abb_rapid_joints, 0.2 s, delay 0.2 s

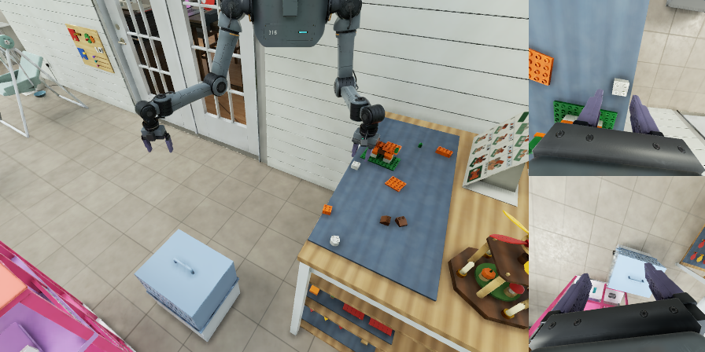R joints 16 15 41 74 1 -96 -44, 415 -602 916, 0 0 -100, 0 100 0, 94. L joints 7 6 2 96 24 -105 122, 461 329 938, -1 0 -100, -53 -85 0, 48. Torso joints 580. Base. Camera 1385 -20 1698, -71 -6 -70, -6 100 -2
T_ROB_R: MoveAbsJ [16.1,14.8,41.1,74.1,1.1,-95.8,-44.3], vmax, fine, tool0;
T_ROB_R: g_MoveTo 94.0;
T_ROB_L: MoveAbsJ [7.0,6.4,2.1,95.9,23.7,-104.9,122.2], vmax, fine, tool0;
T_ROB_L: g_MoveTo 48.3;
Set_torso [580.2];
Set_base [0.0,0.0,0.0];

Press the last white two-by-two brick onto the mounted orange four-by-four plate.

T_ROB_R: MoveAbsJ [16.1,14.8,41.1,74.1,1.1,-95.8,-44.4], vmax, fine, tool0;
T_ROB_L: MoveAbsJ [6.4,5.1,1.7,94.1,24.4,-101.9,122.5], vmax, fine, tool0;
Set_base [0.1,0.0,0.0];
